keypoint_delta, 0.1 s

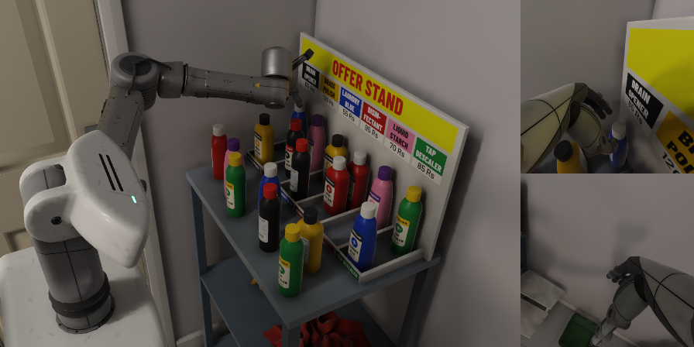R 387 391 167, 0 100 0, 89 0 45, 104, tips 9 -10 133, 25 112 135, 7 113 135, -11 113 131. L 98 630 1268, 46 85 25, 48 0 -88, 47, tips 13 -19 134, 26 -82 136, 6 -82 135, -11 -43 71. Base. Camera 826, 0 58 82, 100 0 0

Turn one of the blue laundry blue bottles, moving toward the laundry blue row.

R500500500500500500500500500 L504504502498499505502499497t500498500i500502500m500502500r500500500 B500500500
